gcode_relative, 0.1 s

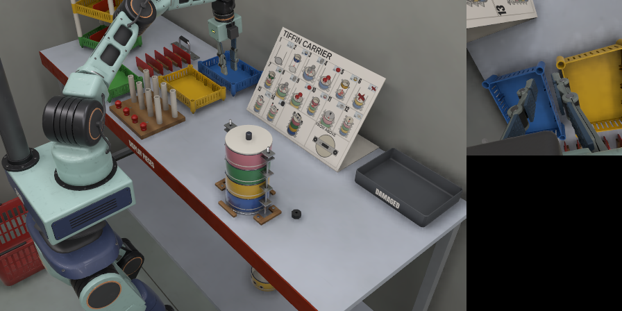R 683 271 123, 9 1 -100, -100 3 -9, 28. Base. Camera -290 -982 1011, 48 61 -63, 78 -62 0

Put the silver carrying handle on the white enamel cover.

M100 (base) 2.9 15.6 0.0
